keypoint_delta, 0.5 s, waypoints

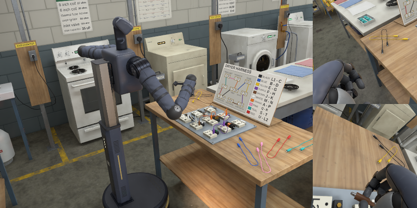R 159 739 1805, -2 100 1, -3 -1 100, 0, tips 19 35 106, 19 55 108, 7 45 62, -10 43 55, -22 42 50. L -229 594 2289, 11 94 -32, -94 0 -33, 13, tips 17 -27 106, 18 -67 108, 6 -44 74, -10 -40 66, -21 -39 60. Base. Camera 865, -3 38 92, 100 8 0

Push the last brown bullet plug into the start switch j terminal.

R503496337637460503637459503t502521486i505480485m500500500r500500500l500500500 L500500499499500501499500501t500500500i500500500m500500500r500500499l501500500
